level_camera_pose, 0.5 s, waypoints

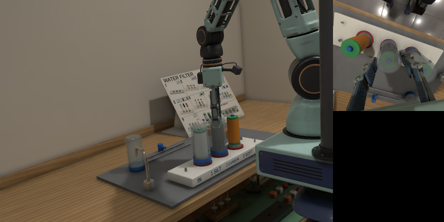R 136 324 1192, 0 100 0, -22 0 -98, 57. Base. Camera 1353, -2 22 97, 99 11 0
R534581548500600500478500402057 B500500500

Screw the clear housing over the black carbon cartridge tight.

R534581548500600500476500403072
